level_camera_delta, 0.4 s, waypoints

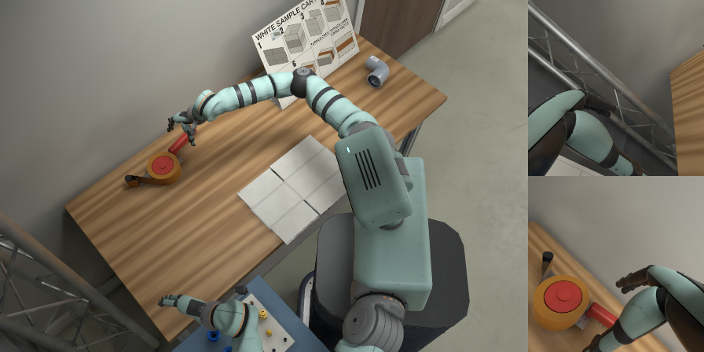R -310 1253 862, -16 96 -21, -80 0 60, 81, tips 13 -10 103, 18 89 104, 3 89 105. L -244 1174 295, -40 91 12, 87 42 -25, 81, tips 13 10 103, 18 -89 104, 3 -89 105. Base. Camera 1419, -3 87 49, 100 4 0

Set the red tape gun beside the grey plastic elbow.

R501500501500500500500t500500500m500500500 L501499501500500500500 B515502506
